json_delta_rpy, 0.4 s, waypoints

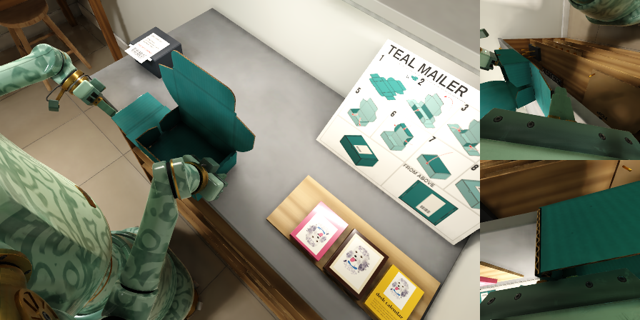R 406 -102 22, 59 4 -81, -5 100 1, 9. L 326 242 6, 23 -75 -62, 16 66 -74, 0. Base. Camera 205 -338 675, 37 31 -88, 70 -71 4

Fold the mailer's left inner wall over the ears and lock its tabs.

{"right": {"position": {"x": 1.0, "y": -0.5, "z": -4.1}, "rotation": {"roll": 0.0, "pitch": -1.1, "yaw": 0.3}, "grip": 0.07}, "left": {"position": {"x": 21.1, "y": -35.4, "z": 60.0}, "rotation": {"roll": -0.5, "pitch": 0.6, "yaw": 0.0}, "grip": 0.14}, "base": {"forward": 0.3, "left": 0.0, "turn_left": 0.0}}
